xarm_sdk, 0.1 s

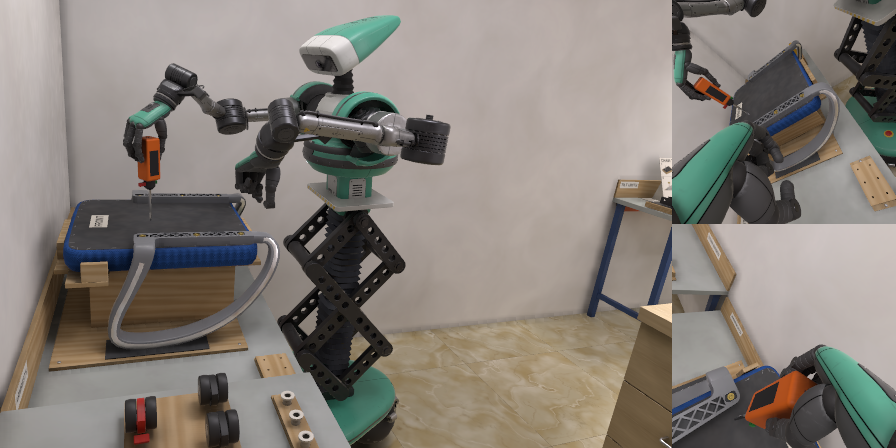R 581 107 470, 1 -3 -100, 86 52 0, 36, tips 14 17 124, 21 67 126, 4 69 126, -13 59 121, -27 63 110. L 366 446 436, 1 0 -100, -16 99 0, 13, tips 17 -27 106, 17 -66 107, 6 -43 74, -10 -41 65, -21 -39 59. Base. Camera 622 1466 739, -37 -88 -30, -93 36 10
right.set_servo_cartesian([580.9, 107.4, 469.7, -179.9, 1.7, 121.2])
right.set_gripper_position(320)
right.move_thumb(13.7, 17.0, 124.5)
right.move_index(21.0, 67.3, 125.9)
right.move_middle(3.7, 68.9, 125.5)
right.move_ring(-12.7, 58.9, 120.8)
right.move_little(-27.1, 63.2, 109.6)
left.set_servo_cartesian([366.1, 446.3, 436.4, -179.7, 0.3, -170.8])
left.set_gripper_position(113)
left.move_thumb(17.2, -27.0, 106.1)
left.move_index(17.3, -66.3, 107.5)
left.move_middle(5.9, -43.1, 73.8)
left.move_ring(-9.8, -40.7, 65.5)
left.move_little(-21.1, -39.2, 59.3)
base.move(0.0, 0.0, 0.0)

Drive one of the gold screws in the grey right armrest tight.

right.set_servo_cartesian([600.0, 134.3, 465.2, -180.7, 1.9, 118.8])
right.set_gripper_position(182)
right.move_thumb(14.3, 51.2, 114.5)
right.move_index(20.3, 47.3, 118.7)
right.move_middle(3.8, 56.7, 120.4)
right.move_ring(-11.7, 56.5, 119.9)
right.move_little(-27.2, 63.5, 109.6)
left.set_servo_cartesian([365.3, 446.1, 436.4, -179.7, 0.3, -170.8])
left.move_thumb(17.1, -27.1, 106.1)
left.move_index(17.3, -66.2, 107.4)
left.move_middle(5.8, -43.2, 74.0)
left.move_little(-21.4, -39.3, 58.8)
base.move(0.0, -0.1, 0.0)
